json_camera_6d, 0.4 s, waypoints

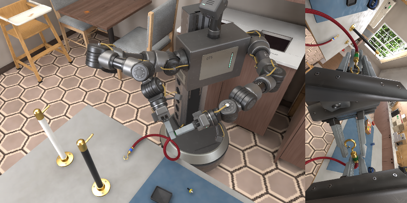R 79 136 930, 39 92 -9, -7 -7 -99, 14. L 105 122 929, -91 41 10, -19 -18 -96, 36. Camera 969, -4 -70 -72
{"right": {"position": [0.079, 0.136, 0.930], "rotation": [0.920, -0.391, -0.037, -0.071, -0.072, -0.995], "gripper": 0.014}, "left": {"position": [0.105, 0.122, 0.929], "rotation": [0.377, 0.894, -0.244, -0.189, -0.184, -0.965], "gripper": 0.036}}

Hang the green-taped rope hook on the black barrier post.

{"right": {"position": [0.064, 0.133, 0.913], "rotation": [0.929, -0.342, -0.144, -0.174, -0.058, -0.983], "gripper": 0.000}, "left": {"position": [0.171, 0.095, 0.920], "rotation": [0.376, 0.894, -0.246, -0.191, -0.185, -0.964], "gripper": 0.036}}
